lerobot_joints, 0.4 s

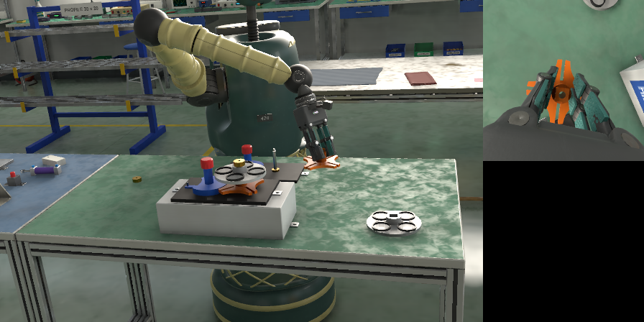R joints 129 19 59 108 99 50 58, 733 98 107, 38 19 -90, 45 -90 0, 31. Torso joints 506. Base. Camera 2404 -279 721, -94 7 -34, 11 99 -9
{"j1.pos": 128.6, "j2.pos": 19.0, "j3.pos": 58.6, "j4.pos": 107.9, "j5.pos": 99.0, "j6.pos": 50.0, "j7.pos": 57.7, "grip.pos": 27, "t1.pos": 505.7, "forward.pos": 0.0, "left.pos": 0.0, "turn_left.pos": 0.0}

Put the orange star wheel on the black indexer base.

{"j1.pos": 135.7, "j2.pos": 25.3, "j3.pos": 57.0, "j4.pos": 119.0, "j5.pos": 99.1, "j6.pos": 52.4, "j7.pos": 66.5, "grip.pos": 19, "t1.pos": 505.8, "forward.pos": 0.0, "left.pos": 0.0, "turn_left.pos": 0.0}
